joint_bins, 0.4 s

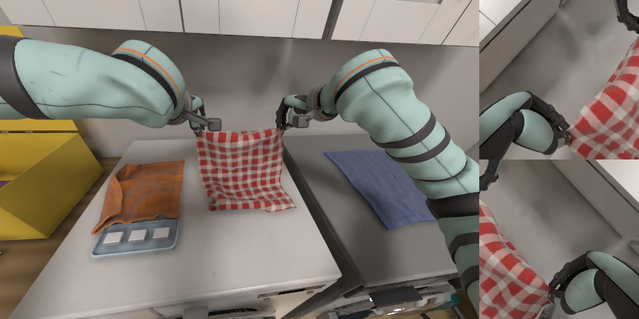R joints 82 63 -25 116 88 -108 83, 597 -180 281, 32 6 -94, 93 16 33, 0, tips 13 37 102, 18 48 104, 3 47 103. L joints 135 57 -91 109 86 -78 105, 597 30 281, 33 -5 -94, -93 17 -33, 0, tips 13 -35 103, 18 -46 105, 3 -46 104. Torso joints 122. Base. Head -8 22. Camera 246 -13 473, 76 -13 -63, -13 -99 4

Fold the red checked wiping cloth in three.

113 115 127 114 97 151 106 0 128 128 128 128 128 128 128 128 128 110 120 126 114 103 142 125 0 128 128 128 128 128 128 128 128 128 128 128 128 128 128 128
